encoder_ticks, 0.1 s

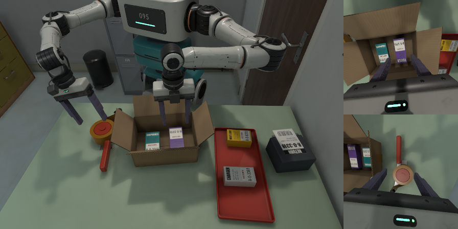R joints 92 14 -89 67 -79 82 -154, 543 -9 148, -3 23 -97, 45 -87 -22, 98. L joints 87 64 -80 116 -88 97 -93, 404 287 159, 1 0 -100, -57 82 0, 72. Torso joints 356. Base. Camera 856 582 736, -58 -40 -71, -51 86 -6
3091,2208,1034,2814,1144,2982,296,98,3040,2773,1143,3366,1048,3157,988,72,356,0,0,2048

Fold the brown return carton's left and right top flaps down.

3087,2207,1033,2824,1128,2957,303,98,3086,2833,1186,3385,1109,3222,957,112,356,0,0,2048
